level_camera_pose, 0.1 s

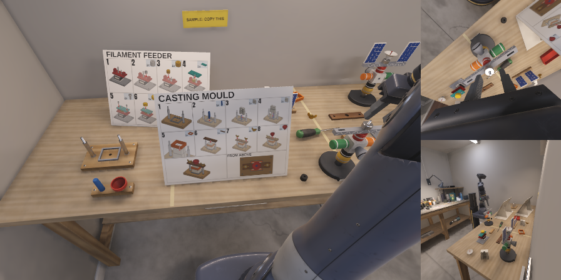R 450 359 421, -5 96 27, -97 -11 20, 40. Base. Head -5 47. Camera 1510, 0 73 68, 100 0 0
R613590355495596527403489520040 B500500500 E500500

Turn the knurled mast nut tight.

R613590356496597522401498488040
